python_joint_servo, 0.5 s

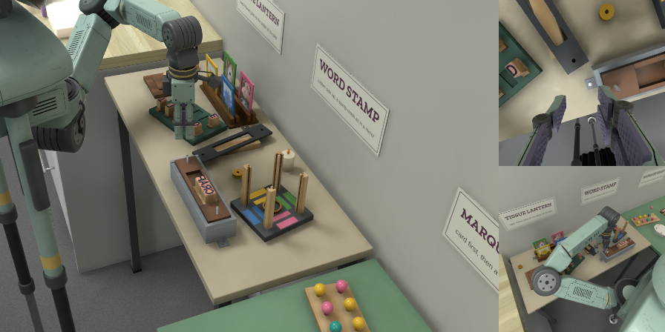R joints -43 114 57 128 51 98 -60, 480 -156 125, 0 -1 -100, -58 -82 0, 40. Torso joints 579. Base. Camera -216 -1160 990, 53 57 -63, 76 -64 5
arm.servo_j([-0.755, 1.982, 1.003, 2.238, 0.898, 1.706, -1.040])
arm.gripper.move(0.040)
torso.move(0.579)
base.move(0.000, 0.000, 0.000)

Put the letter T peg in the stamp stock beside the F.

arm.servo_j([-1.051, 1.984, 1.015, 2.257, 0.901, 1.693, -1.678])
